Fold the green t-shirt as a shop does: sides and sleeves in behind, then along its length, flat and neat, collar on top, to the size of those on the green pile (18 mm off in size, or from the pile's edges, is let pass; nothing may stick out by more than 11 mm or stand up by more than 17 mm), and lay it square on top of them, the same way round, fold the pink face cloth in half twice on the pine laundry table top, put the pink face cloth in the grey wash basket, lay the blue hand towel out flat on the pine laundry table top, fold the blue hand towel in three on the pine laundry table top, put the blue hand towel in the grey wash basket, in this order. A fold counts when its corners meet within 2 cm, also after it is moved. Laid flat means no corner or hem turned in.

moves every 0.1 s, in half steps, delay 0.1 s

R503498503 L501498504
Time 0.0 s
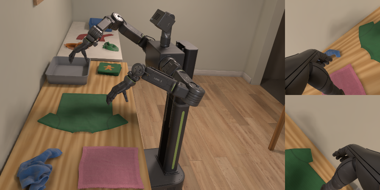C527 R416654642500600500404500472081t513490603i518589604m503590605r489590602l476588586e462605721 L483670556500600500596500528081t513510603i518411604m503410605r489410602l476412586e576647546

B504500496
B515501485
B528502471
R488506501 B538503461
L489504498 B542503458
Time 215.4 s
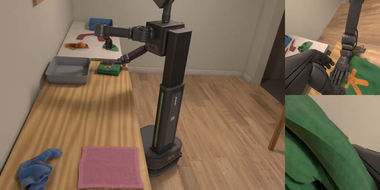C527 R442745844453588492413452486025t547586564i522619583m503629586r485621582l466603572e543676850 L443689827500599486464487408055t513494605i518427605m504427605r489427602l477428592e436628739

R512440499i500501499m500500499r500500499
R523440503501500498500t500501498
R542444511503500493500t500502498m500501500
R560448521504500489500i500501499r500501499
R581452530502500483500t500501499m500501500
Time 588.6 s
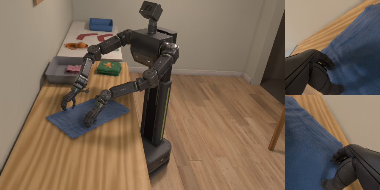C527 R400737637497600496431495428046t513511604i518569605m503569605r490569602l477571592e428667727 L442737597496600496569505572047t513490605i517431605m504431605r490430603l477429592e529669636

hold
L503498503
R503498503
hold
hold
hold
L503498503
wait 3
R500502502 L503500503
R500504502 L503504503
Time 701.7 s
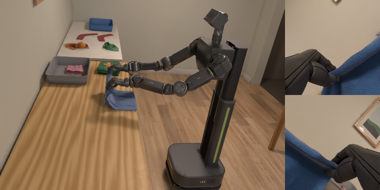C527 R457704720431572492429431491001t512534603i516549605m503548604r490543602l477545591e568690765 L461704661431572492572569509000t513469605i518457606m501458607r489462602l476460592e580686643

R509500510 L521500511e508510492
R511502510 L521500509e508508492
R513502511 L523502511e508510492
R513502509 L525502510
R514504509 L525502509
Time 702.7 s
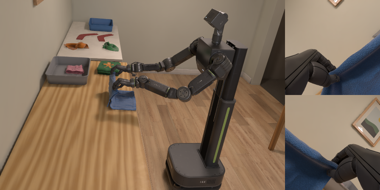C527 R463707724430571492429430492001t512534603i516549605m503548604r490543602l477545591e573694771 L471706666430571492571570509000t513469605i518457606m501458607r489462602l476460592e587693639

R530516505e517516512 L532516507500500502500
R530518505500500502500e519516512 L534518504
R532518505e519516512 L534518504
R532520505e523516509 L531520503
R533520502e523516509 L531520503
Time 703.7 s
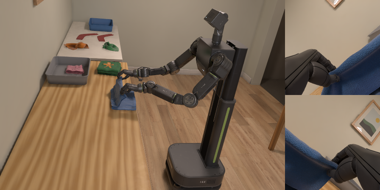C527 R476716726430571492430429491001t512534603i516549605m503548604r490543602l477545591e584702777 L485715668430571492570571509000t513469605i518457606m501458607r489462602l476460592e598703637

R528522504 L528522504
R528522504 L527524502
R525522502 L525522502
R525520502 L525522502
R523518503 L523520503e513508495
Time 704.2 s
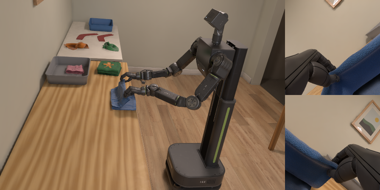C527 R482721727430571492430429492001t512534603i516549605m503548604r490543602l477545591e589706778 L491721669430571492570571509000t513469605i518457606m501458607r489462602l476460592e603706637

R521516503 L523520501
R521518501 L521518501
R521516501 L521516501
R521516501 L519516502
R519514502 L519514502
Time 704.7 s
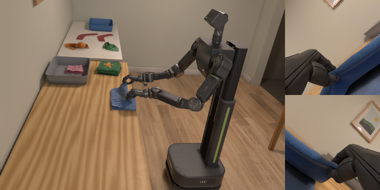C527 R486726728430571492430429492001t512534603i516549605m503548604r490543602l477545591e594708778 L495725669430571492570571509000t513469605i518457606m501458607r489462602l476460592e607708636

R517512502 L517514502
R517512502 L517514502
R515512503 L517514502
R515512503e509502502 L516512500
R515510503e507502503 L515510501
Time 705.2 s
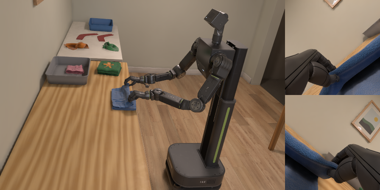C527 R490729728430571492430429492001t512534603i516549605m503548604r490543602l477545591e597710779 L499728670430571492570571509000t513469605i518457606m501458607r489462602l476460592e610710636

R511506502e504500501 L511506502
Re502500500 L506502501
hold
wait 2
R504500499 L504500499
R506502499 L506502499
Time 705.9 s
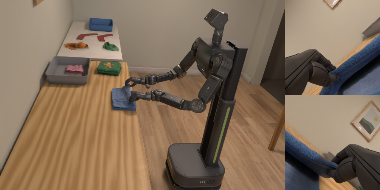C527 R491730728430571492430429491001t512534603i516549605m503548604r490543602l477545591e599710779 L500730670430571492570571509000t513469605i518457606m501458607r489462602l476460592e612710636

R508506498 L507504496
R510506498 L507506496
R509508496500500498500 L509508496
R509508496 L509510496500500498500
R510510498 L509510496
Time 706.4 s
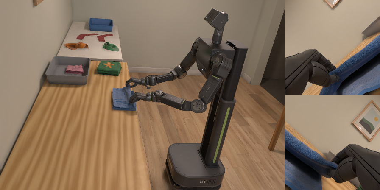C527 R493732727430571492430430492001t512534603i516549605m503548604r490543602l477545591e600711779 L501731669430571492570571509000t513469605i518457606m501458607r489462602l476460592e613711636

R512512497500500498500 L510510498500500498500
R512512497 L510510498500500498500
R512512497501502496500 L509510496499500496500
R510512498 L507510496
R510512498501500496500 L507510496499500496500
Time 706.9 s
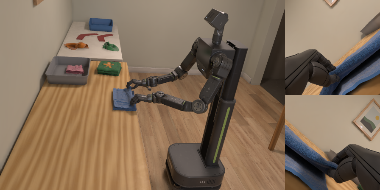C527 R495735727431572492428431492001t512534603i516549605m503548604r490543602l477545591e602712778 L503734669431572492572569508000t513469605i518457606m501458607r489462602l476460592e615711635

R508510498 L505508497
R508508498 L506508499501500498500
R506508499500500498500 L504506499501500498500
R506506499 L504506499
R504504499500500498500 L504504499500500498500
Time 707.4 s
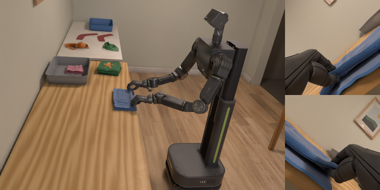C527 R496737727433574492427432492001t512534603i516549605m503548604r490543602l477545591e602712778 L504736668433574492573568509000t513469605i518457606m501458607r489462602l476460592e615711635

hold
hold
hold
R498492499 L498494499
R494486499500500502500 L493488497
R489482498 L489484496500500502500
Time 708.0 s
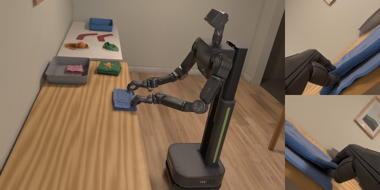C527 R496737726433574492426433492001t512534603i516549605m503548604r490543602l477545591e602712777 L504736668433574492574567508000t513469605i518457606m502458607r489462602l476460592e615711635

R489482498500500502500 L487484497
R489482498500500502500 L487484499501500504500
R487480499 L487482499
R487480499499500504500 L487482499
R487480499 L485480497500500502500
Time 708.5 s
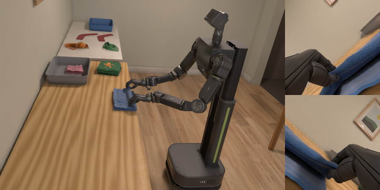C527 R493733726432573492427432491001t512534603i516549605m503548604r490543602l477545591e600711777 L500733668432573492572568509000t513469605i518457606m501458607r489462602l476460592e613711635

R485478497 L485478495499500502500
R483476498 L483478496
R483474498500500502500e476488502 L483478498500500502500e478490495
R483476498 L481476498500500502500
R481474498 L481472496
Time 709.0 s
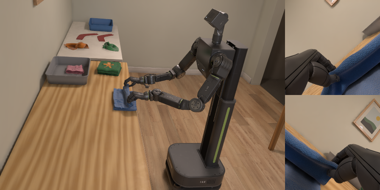C527 R489729726431572492429430491001t512534603i516549605m503548604r490543602l477545591e596710777 L496729667431572492571569509000t513469605i518457606m501458607r489462602l476460592e609709635

R479472499500500502500 L479472497
R479470497 L477472497499500502500
R479470497 L477472497
R479470497 L477470497
R477470497 L477468497
